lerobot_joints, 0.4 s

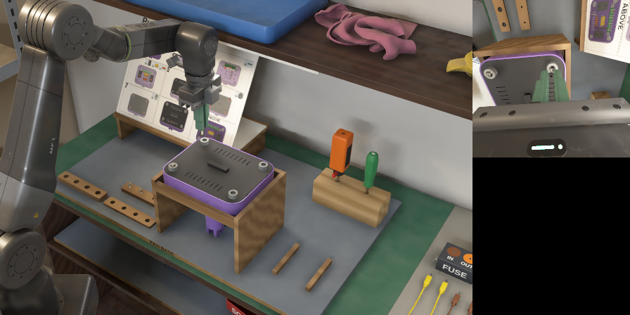R joints 33 39 68 0 73 92, 497 -358 1054, 0 0 -100, 82 -57 0, 8. Torso joints 482. Camera -757 -458 1908, 79 1 -61, 1 -100 -1
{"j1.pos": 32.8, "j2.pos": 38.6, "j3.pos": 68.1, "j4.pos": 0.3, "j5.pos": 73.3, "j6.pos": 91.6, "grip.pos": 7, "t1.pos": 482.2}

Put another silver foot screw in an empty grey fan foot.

{"j1.pos": 33.2, "j2.pos": 39.4, "j3.pos": 68.5, "j4.pos": 0.2, "j5.pos": 72.1, "j6.pos": 91.2, "grip.pos": 5, "t1.pos": 482.2}
